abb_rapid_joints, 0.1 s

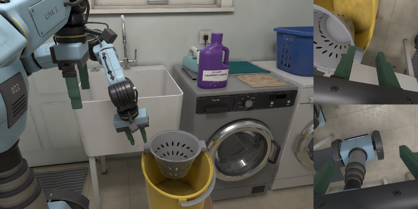R joints 120 42 -83 112 122 -105 76, 336 -162 1077, 0 0 -100, 0 -100 0, 110. L joints 104 1 -115 84 94 -74 -15, 472 -17 823, 21 15 -97, -97 13 -19, 36. Torso joints 161. Camera 447 -649 1264, 13 89 -43, 99 -15 -1
T_ROB_R: MoveAbsJ [120.1,41.7,-83.3,112.2,121.8,-104.9,76.2], vmax, fine, tool0;
T_ROB_R: g_MoveTo 110.0;
T_ROB_L: MoveAbsJ [104.5,0.7,-115.1,84.0,93.8,-74.1,-15.2], vmax, fine, tool0;
T_ROB_L: g_MoveTo 36.2;
Set_torso [161.0];

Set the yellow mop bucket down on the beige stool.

Stop;
